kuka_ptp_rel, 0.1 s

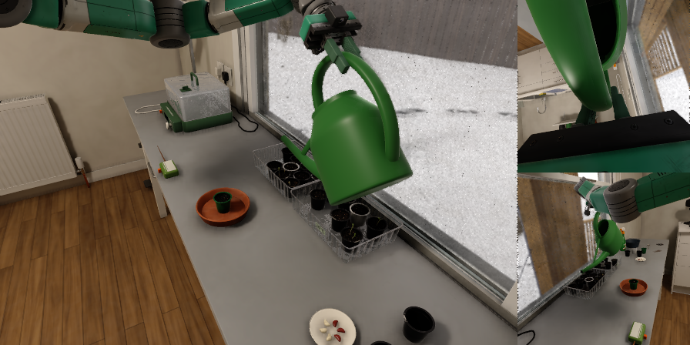R joints -22 72 68 73 -110 -66 54, 583 -304 1207, -5 -85 -53, 100 -6 0, 26. Torso joints 440. Camera 142 -794 1375, 36 76 -54, 89 -45 -3

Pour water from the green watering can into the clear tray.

PTP_REL {A1 -0.37, A2 -0.25, A3 -0.14, A4 0.10, A5 -0.56, A6 0.06, A7 0.45}
GRIP(0.0)
